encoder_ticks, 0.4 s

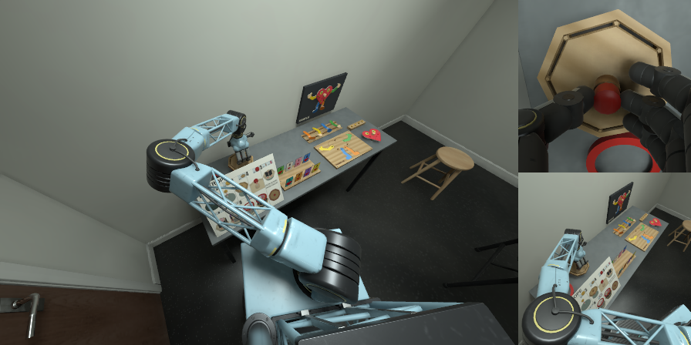R joints -59 74 -69 96 76 67 127, 745 207 107, 3 1 -100, -93 -36 -3, 23, tips 0 -22 176, 30 32 178, 0 25 176, -30 33 178. Torso joints 555. Camera 14 193 918, 59 -8 -81, -14 -99 0
1378,2885,1258,3139,2911,2815,3497,23,0,-22,176,30,32,178,0,25,176,-30,33,178,555

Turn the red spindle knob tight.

1370,2897,1243,3146,2926,2826,3651,8,0,4,165,30,33,178,0,6,170,-30,33,178,555
